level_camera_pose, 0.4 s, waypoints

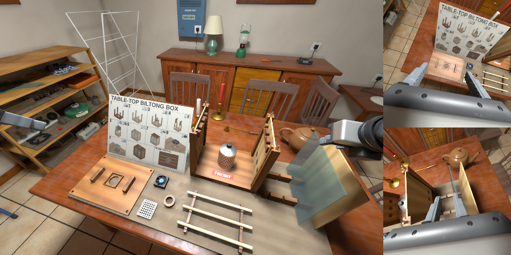R 384 292 274, 20 79 58, 94 0 -33, 29. L -383 203 254, 13 82 56, 98 0 -22, 90. Base. Camera 608, 0 65 76, 100 0 0
R596573318520579558594500467029 L404551313513582556598500478090 B500500500

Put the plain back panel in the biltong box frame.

R620575306525572565593499465029
